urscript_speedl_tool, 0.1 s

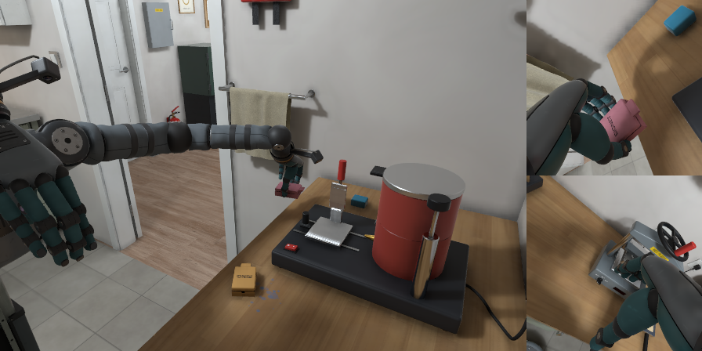R -256 232 348, 0 100 0, 86 0 -52, 96, tips 15 -12 123, 21 106 124, 4 106 125, -13 107 122, -28 104 102. L 71 477 914, -14 99 8, -48 0 -88, 45, tips 16 -15 124, 21 -76 125, 4 -74 125, -13 -72 121, -28 -70 109. Camera 557, -1 43 90, 100 2 0

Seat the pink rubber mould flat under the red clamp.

speedl(in_tool([0.000, 0.000, 0.000, 0.00, 0.00, 0.00]), a=5) # right
rq_move(0) # right
set_thumb([0.000, 0.000, 0.000]) # right
set_index([0.000, 0.000, 0.000]) # right
set_middle([0.000, 0.000, 0.000]) # right
set_ring([0.000, 0.000, 0.000]) # right
set_little([0.000, 0.000, 0.000]) # right
speedl(in_tool([0.009, 0.025, -0.015, 0.02, -0.01, 0.17]), a=5) # left
rq_move(174) # left
set_thumb([0.000, 0.000, 0.000]) # left
set_index([0.000, 0.000, 0.000]) # left
set_middle([0.000, 0.000, 0.000]) # left
set_ring([0.000, 0.000, 0.000]) # left
set_little([0.000, 0.000, 0.000]) # left
